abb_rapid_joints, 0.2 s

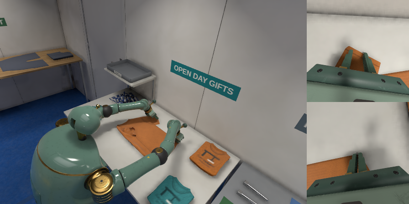R joints 109 10 -96 43 -120 82 10, 772 -131 17, 34 1 -94, 4 -100 0, 5. L joints 98 17 -73 45 83 -66 -147, 830 179 21, 59 -15 -79, -22 -97 2, 31. Torso joints 154. Base. Camera -9 -687 997, 56 61 -56, 76 -65 5
T_ROB_R: MoveAbsJ [108.8,9.9,-96.0,43.5,-120.1,82.1,10.0], vmax, fine, tool0;
T_ROB_R: g_MoveTo 5.2;
T_ROB_L: MoveAbsJ [97.8,17.3,-72.7,44.6,82.5,-65.6,-146.9], vmax, fine, tool0;
T_ROB_L: g_MoveTo 31.1;
Set_torso [154.1];
Set_base [0.0,0.0,0.0];

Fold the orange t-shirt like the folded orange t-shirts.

T_ROB_R: MoveAbsJ [108.6,9.7,-96.0,43.2,-120.0,82.0,9.9], vmax, fine, tool0;
T_ROB_R: g_MoveTo 6.7;
T_ROB_L: MoveAbsJ [97.7,17.0,-72.6,43.8,82.5,-65.3,-147.5], vmax, fine, tool0;
